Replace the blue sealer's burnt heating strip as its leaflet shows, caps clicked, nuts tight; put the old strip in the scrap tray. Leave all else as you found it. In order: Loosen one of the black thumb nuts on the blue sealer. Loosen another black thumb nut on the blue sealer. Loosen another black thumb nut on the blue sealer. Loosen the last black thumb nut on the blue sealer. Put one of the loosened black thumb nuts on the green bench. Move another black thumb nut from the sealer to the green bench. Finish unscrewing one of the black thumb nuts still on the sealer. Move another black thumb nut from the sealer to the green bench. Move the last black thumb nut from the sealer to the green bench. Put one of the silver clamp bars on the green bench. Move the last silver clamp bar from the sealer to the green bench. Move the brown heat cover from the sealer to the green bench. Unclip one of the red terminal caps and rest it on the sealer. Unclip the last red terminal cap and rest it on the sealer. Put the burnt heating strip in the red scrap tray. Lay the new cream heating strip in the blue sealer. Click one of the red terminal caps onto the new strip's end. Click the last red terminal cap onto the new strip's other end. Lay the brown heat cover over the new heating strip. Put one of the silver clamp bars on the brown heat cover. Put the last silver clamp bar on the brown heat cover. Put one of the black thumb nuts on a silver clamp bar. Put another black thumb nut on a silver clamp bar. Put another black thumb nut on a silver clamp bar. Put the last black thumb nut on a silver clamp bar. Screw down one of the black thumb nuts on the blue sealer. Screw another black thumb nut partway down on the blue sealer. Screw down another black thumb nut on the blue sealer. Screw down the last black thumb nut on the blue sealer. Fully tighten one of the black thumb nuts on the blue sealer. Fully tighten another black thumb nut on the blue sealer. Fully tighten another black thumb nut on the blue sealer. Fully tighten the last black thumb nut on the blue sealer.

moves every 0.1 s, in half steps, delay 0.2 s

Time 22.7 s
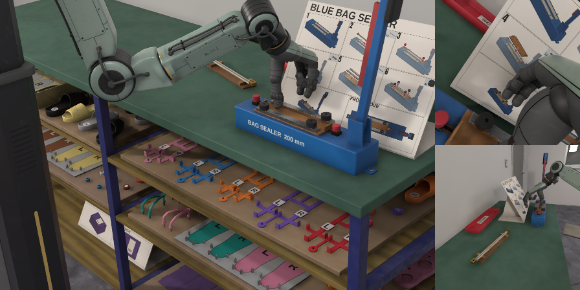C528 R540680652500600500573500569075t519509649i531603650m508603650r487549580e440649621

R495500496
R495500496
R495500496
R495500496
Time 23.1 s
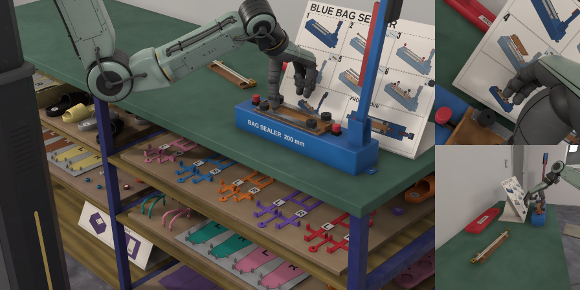C528 R539680651500600500573500569078t519508649i531605650m508605650r487549580e439650621

R495500496
R495500496
R495500496
R495500496
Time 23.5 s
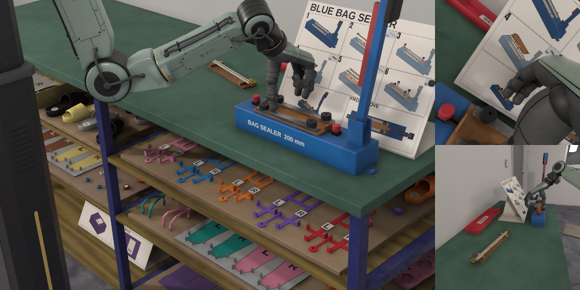C528 R538680650500600500573500569078t519507649i531605650m508605650r487549580e438650621

R495500496
R495500496
R496500507
R498500532
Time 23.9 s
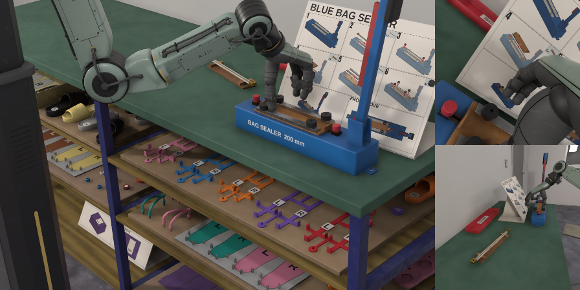C528 R537680649500600500573500569078t519507649i531605650m508605650r487549580e437650621

R493500543
R484500539
R471502526t507499500
R460502508t510496501
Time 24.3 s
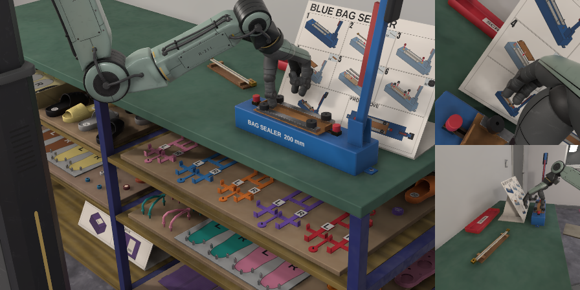C528 R536680655500600500572500569077t512509648i531605650m508605650r487549580e437650622

R462502490t508493500
R474502471t505489500
R492502462t501491499
R511500465t498494500
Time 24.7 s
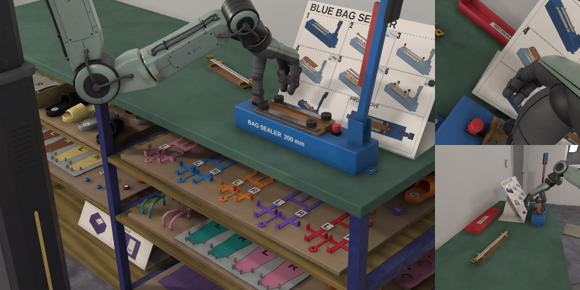C528 R529680656500600500572500569076t524510649i531605650m508605650r487549580e431651622

R525500476t496497500
R535500492t495500500
R534500509t496503500
R525500526t496507500
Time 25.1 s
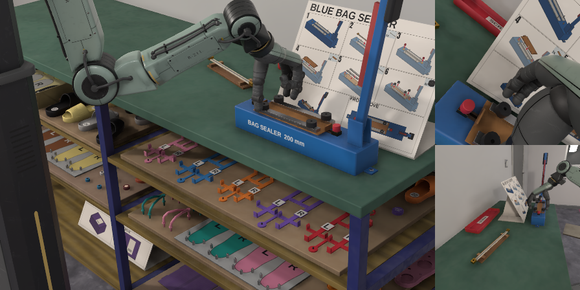C528 R532680650500600500573500569087t523500648i531605650m508605650r487549580e432651621

R511498534t500509501
R491500539t504509501
R475500531t507508501
R460502517t510503501
